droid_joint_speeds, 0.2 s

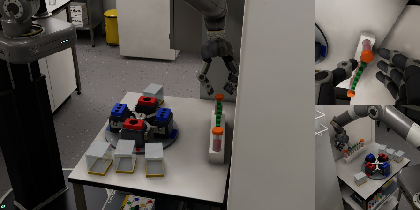R joints -38 57 -7 67 -27 58 -21, 695 350 991, 23 -14 -96, 68 73 5, 44, tips 0 -34 176, 30 32 178, 0 33 178, -30 32 178. Torso joints 886. Base. Camera 1343 -735 1637, -57 65 -50, 76 65 -2

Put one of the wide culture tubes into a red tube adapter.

[0.01, 0.08, 0.00, 0.01, 0.02, -0.11, 0.06, 0.72, 0.000, 0.000, 0.000, 0.000, 0.000, 0.000, 0.000, 0.000, 0.000, 0.000, 0.000, 0.000, 0.000, 0.000, 0.000, 0.00]
